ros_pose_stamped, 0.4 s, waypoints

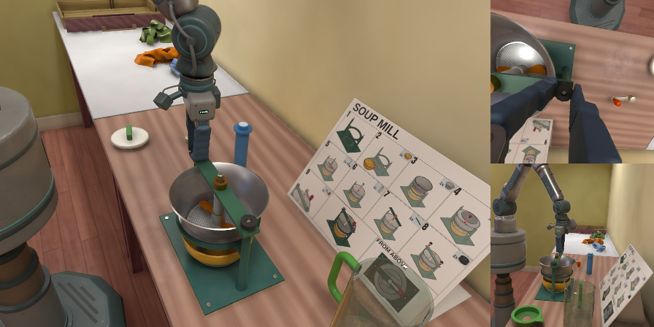R 335 -403 972, 3 5 -100, 54 84 6, 27. Camera -124 -854 1413, 66 45 -60, 61 -79 8
pose: {position: {x: 0.3351, y: -0.4030, z: 0.9720}, orientation: {x: 0.285, y: 0.958, z: 0.030, w: 0.008}}
gripper: {position: 0.0267}

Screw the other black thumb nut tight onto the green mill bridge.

pose: {position: {x: 0.3404, y: -0.4081, z: 0.9716}, orientation: {x: 0.525, y: 0.850, z: 0.026, w: 0.015}}
gripper: {position: 0.0000}
